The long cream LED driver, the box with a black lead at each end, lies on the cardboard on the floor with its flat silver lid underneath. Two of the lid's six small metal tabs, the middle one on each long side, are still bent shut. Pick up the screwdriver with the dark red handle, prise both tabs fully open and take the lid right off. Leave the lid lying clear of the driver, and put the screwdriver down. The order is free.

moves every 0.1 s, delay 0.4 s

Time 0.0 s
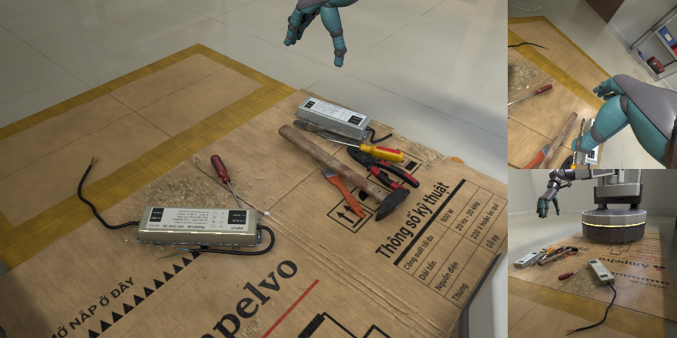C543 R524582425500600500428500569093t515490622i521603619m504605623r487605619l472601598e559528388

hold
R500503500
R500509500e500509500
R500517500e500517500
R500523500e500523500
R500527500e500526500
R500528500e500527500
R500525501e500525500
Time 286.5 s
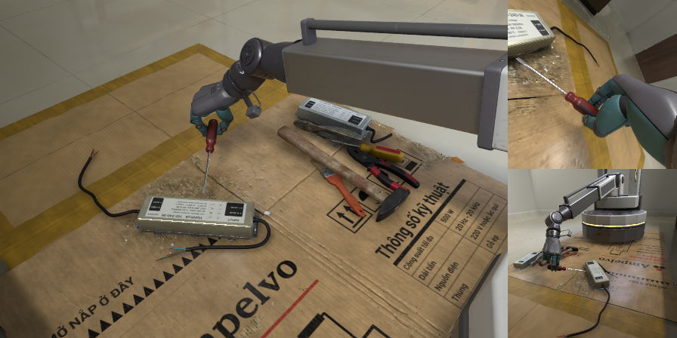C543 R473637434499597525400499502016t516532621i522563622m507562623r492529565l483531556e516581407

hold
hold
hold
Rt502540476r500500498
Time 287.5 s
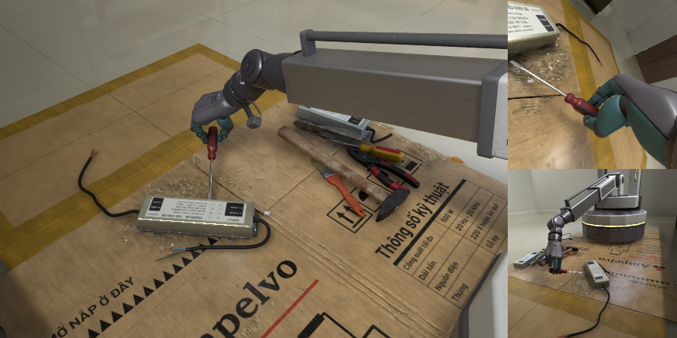C543 R473640434499597526400499502016t513532621i522563622m507564623r492529564l483531556e517584406

R500494497504502500500
R501488494508503501500
R502484491511504502500
R502482490513505502500t508540476i496482493m498473485
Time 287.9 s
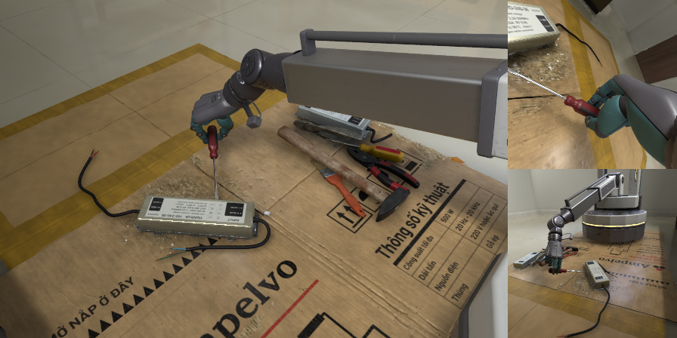C543 R473640434499597526400499502016t511533621i522562622m505564623r492529564l483531556e517583406

R502482488514505502500
R501482487515505502500
R501484487514503501500
R499486487513502500500t509540476i497481493
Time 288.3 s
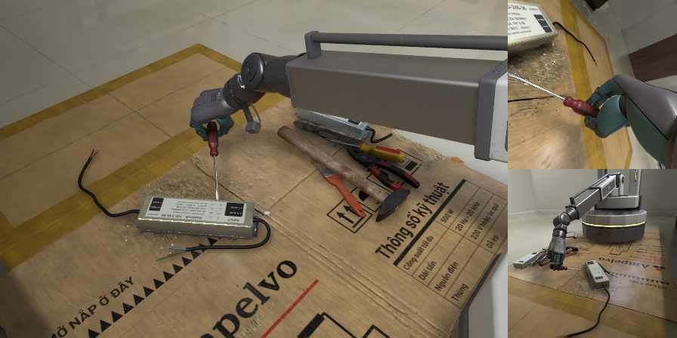C543 R473634431499592540400496508016t511532621i524562622m507564623r492529564l483531556e518580395

R499488488512501500500
R498489488511500500500
R498490488510500499500
R497490488510500499500
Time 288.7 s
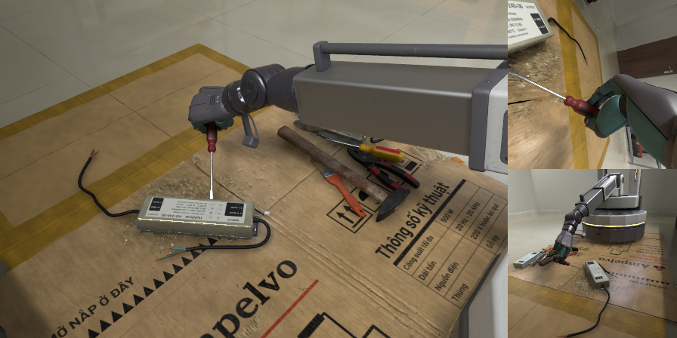C543 R474627426501582557401493511016t512532621i523562622m506564623r492529564l483531556e519578381

R497490488511500499500t508540477i499479493
R498491488511500499500
R497492487511500499500
R498493486511500499500
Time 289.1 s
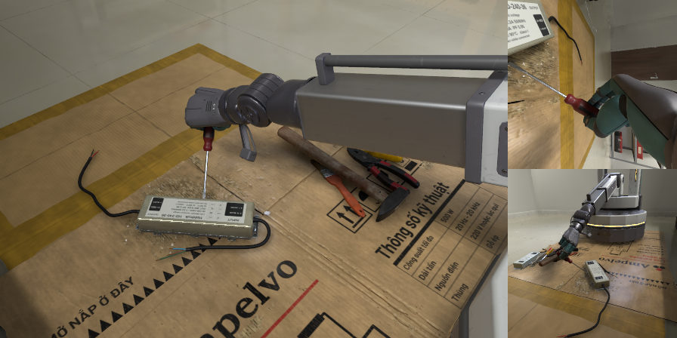C543 R473622422501572569401492510016t513532621i521563622m506563623r492529564l483531556e518578372

R497493486511500499500
R498493486511500499500
R498494485511500499500
R498494484512500499500
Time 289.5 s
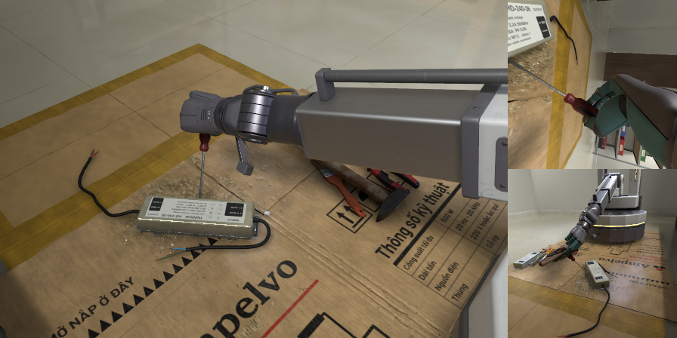C543 R471618417502560580401492509016t515532621i524563623m506563623r492529564l483531556e517579362

R498495482513500499500
R499496482513500499500
R498497481513500499500
R498498482513500499500
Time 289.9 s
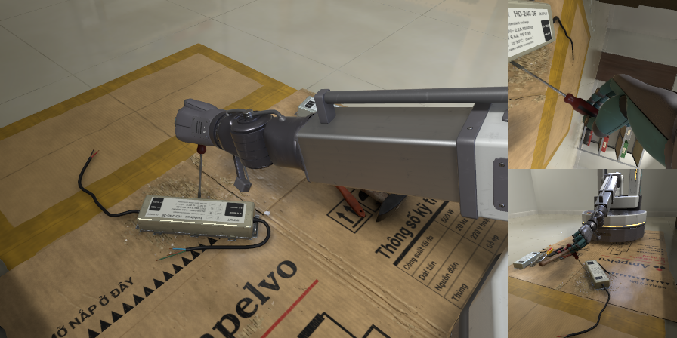C543 R471615411503547588401492508016t515532622i524563623m506563623r492529564l483531556e516582353

R499499484511500499500
R499499488508500499500
R499500493505500499500
hold
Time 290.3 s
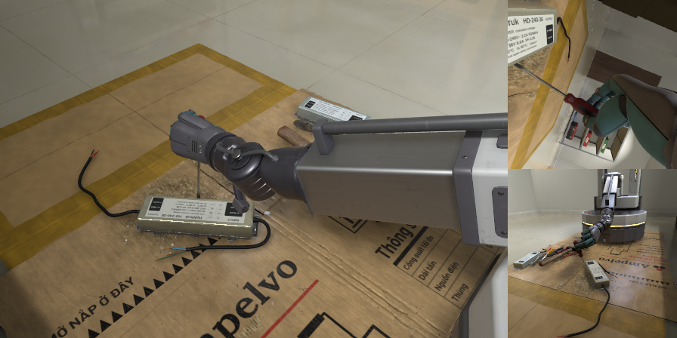C543 R470613403503529596401492506016t515532622i524563623m506563623r492529564l483531556e516587343

R500500501500500500500
hold
R501500500
R503501499
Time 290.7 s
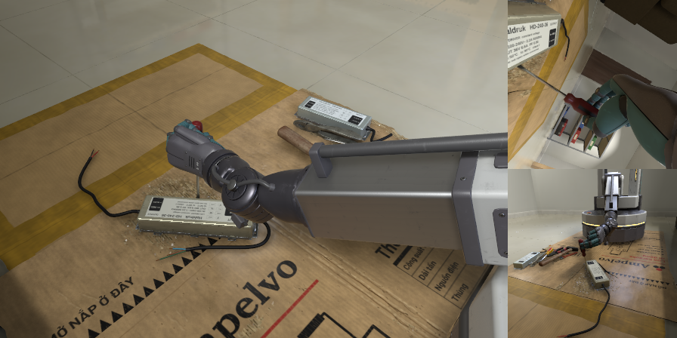C543 R469613400504521598400493505016t515532622i524563623m506563623r492529564l483531556e515590340

R504502498
R503503498
R501504498
R500505499
R500505499
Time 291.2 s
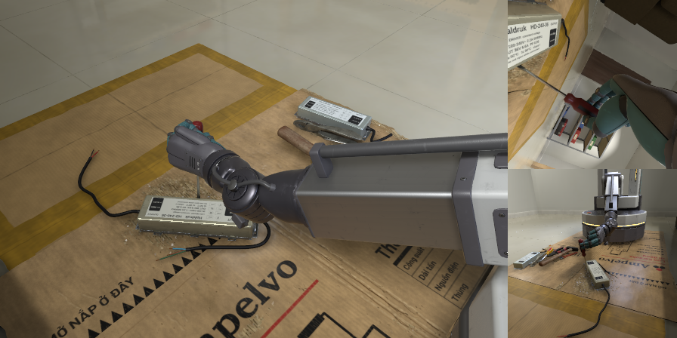C543 R470613400504521598400493505016t515532622i524563623m506563623r492529564l483531556e516590339

R500505499
R500504499
R500504500
hold
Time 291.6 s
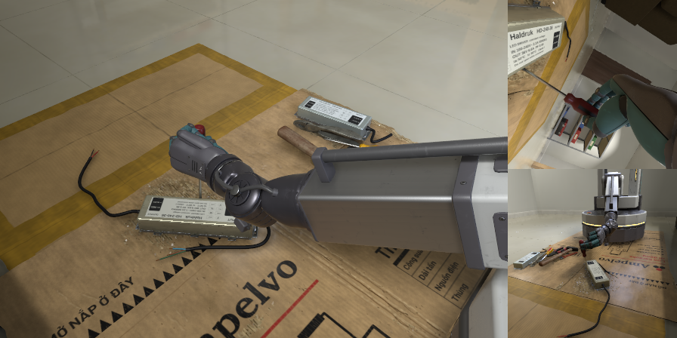C543 R471615399504521598400492505016t515532622i524563623m506563623r492529564l483531556e516591339

hold
hold
R500503496502500500500
R500502494504500499500
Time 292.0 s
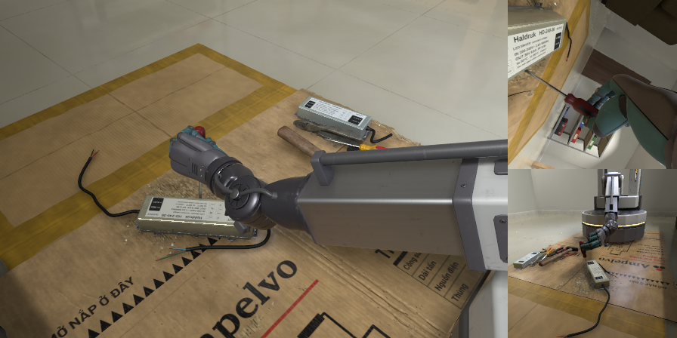C543 R471615399504521598400492506016t514532621i523563623m506563623r492529564l483531556e516592339

R500502493505500499500
R499502493505500499500t508540476i497479492
R499502493504500500500
R500502494504500500500
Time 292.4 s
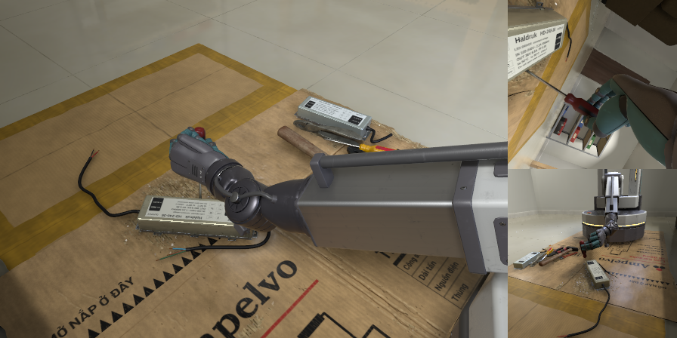C543 R471615398504518598400492506016t514532621i523563623m506563623r492529564l483531556e516593338

R500503495504500499500
R499503494504499499500
R499503493504499499500
R499503493504500499500
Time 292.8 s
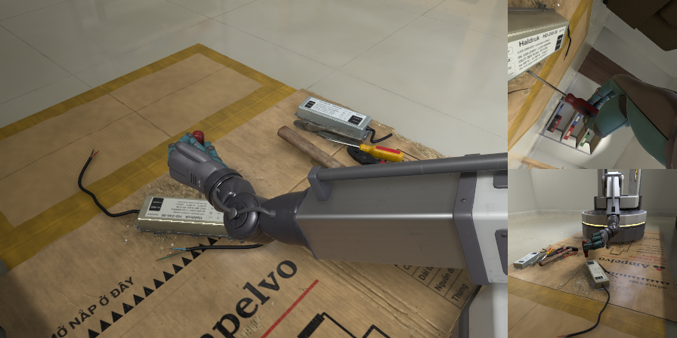C543 R471615395504512599400492505016t515532621i523563622m506563623r492529564l483531556e516596335

R499504494
hold
R499504497500499500500
hold
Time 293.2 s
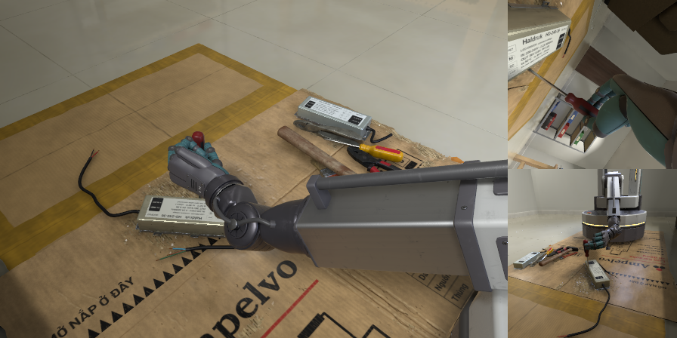C543 R470615394505505600400493505016t514532621i523563622m506563623r492529564l483531556e516598334

hold
R499504496
R499504495501499499500
R499505494502499499500
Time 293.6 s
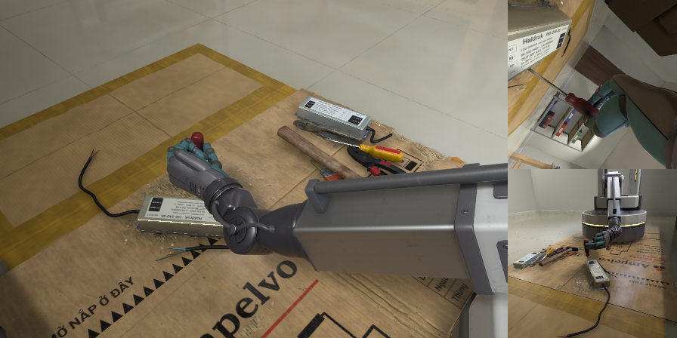C543 R470615394504504600400493505016t514532621i523563622m506563623r492529564l483531556e516599333

R499505494502500499500
hold
hold
hold
R500505495501499500500
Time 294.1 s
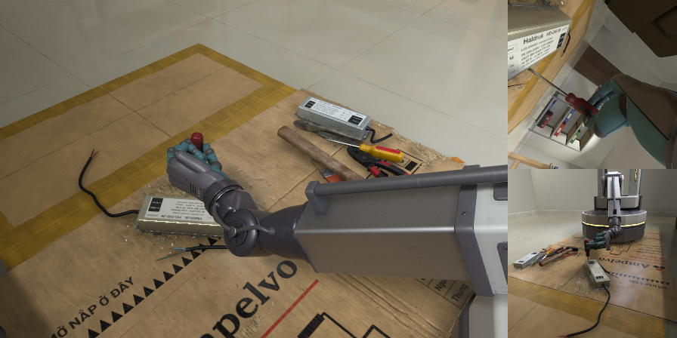C543 R470614393504502600400493504016t514532621i523563622m506563623r492529564l483531556e515599332

R500506494502499500500
R499506494502499499500
R499506494502499499500
R499506494t508542474m499477488
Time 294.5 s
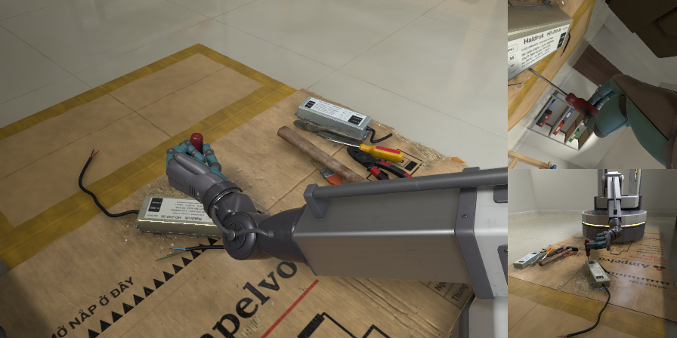C543 R470614392505500600400493505016t514532621i523563622m506563623r492529564l483531556e515600332

R499507495500500499500
hold
R500506497
hold
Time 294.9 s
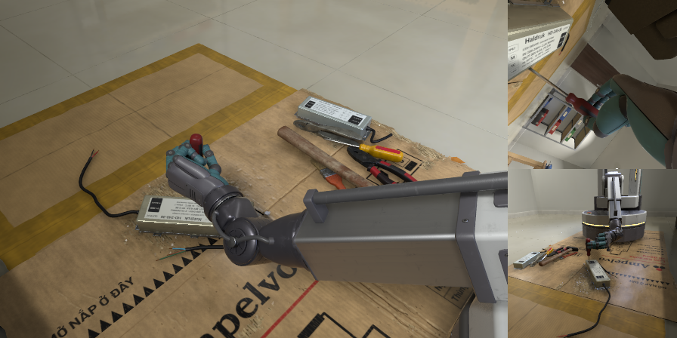C543 R470614391504496600400493504016t513532621i523563622m506563623r492529564l483531556e515601331

R500505500497499499500
R500505502494499500500
R500505504493500500500
R500504504493500500500
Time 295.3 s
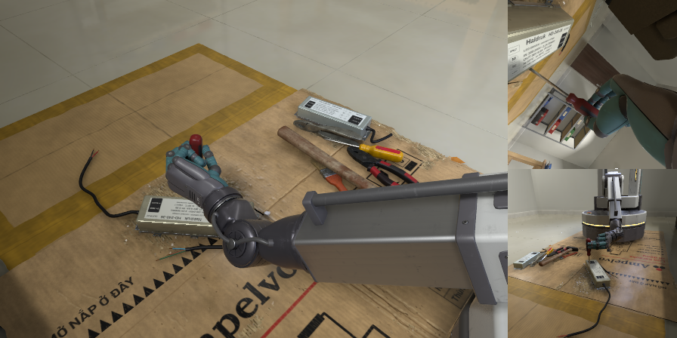C543 R470614391504496600400493504016t513532621i523563622m506563623r492529564l483531556e515602331

R500504505493500500500
R500503504493500500500
R500502502
hold
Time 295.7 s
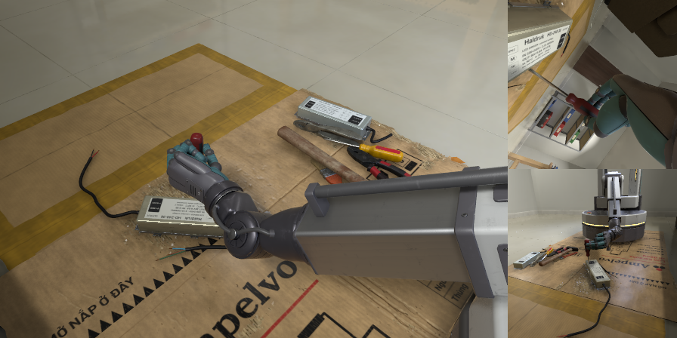C543 R470615393504504600400492505016t513532621i523563622m506563623r492529564l483531556e516599333

hold
R499503498500501499500
R499504497501504499500
R498504497501507499500
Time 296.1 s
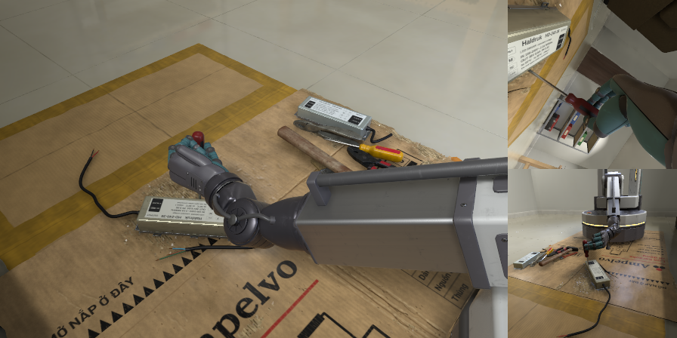C543 R470615395504510599400492505016t513532621i523563622m506563623r492529564l483531556e516597335

R498503497500509499500
R498503497499510499500
R498503498499511499500
R497503498500511499500
R497503498500511500500
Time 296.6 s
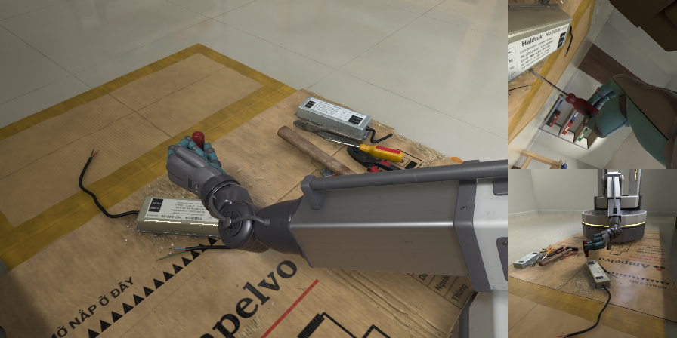C543 R470616395511509599401493512016t513532621i523563622m506563623r492529564l483531556e512597333

R497503498499511500500
R497503498499511499500
R498503498499510499500
R498503498499509499500
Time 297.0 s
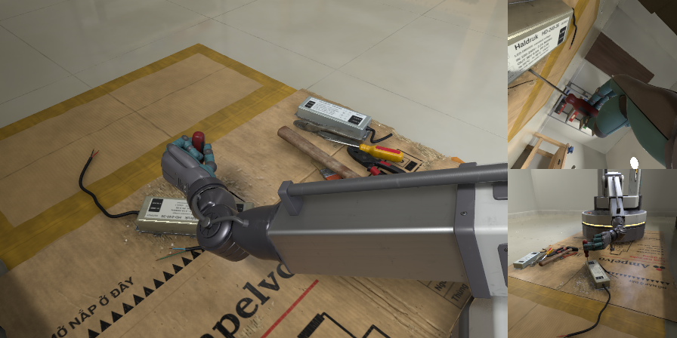C543 R470616395525509596404494526016t513531622i523562622m506562622r492529564l483531556e504598331

Rt509544472i498481493m499479489
hold
hold
R498504498500505500500
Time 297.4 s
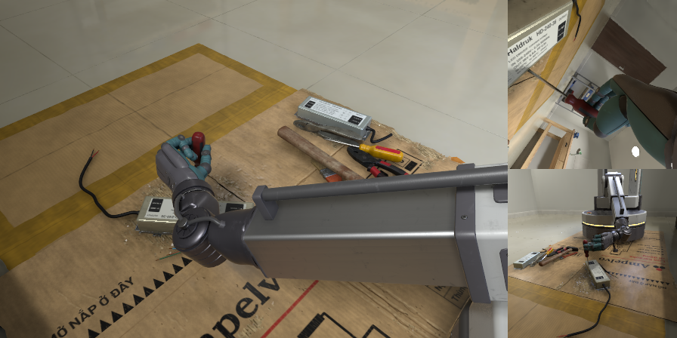C543 R470616395538509592408494538016t513530622i523561622m506562622r492529564l483531556e497598330

R498504499500508500500
R497504499499510499500
R498504499498511499500
R498504499499511499500
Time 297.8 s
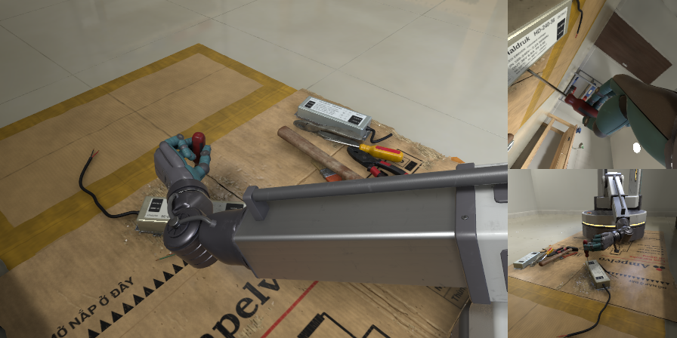C543 R470615395542509590410494542016t514530622i524561622m507562622r492529564l483531556e496598330

R498504499499512499500
R498504500499512500500
R498504500499512500500
R497503499499512499500m498480490
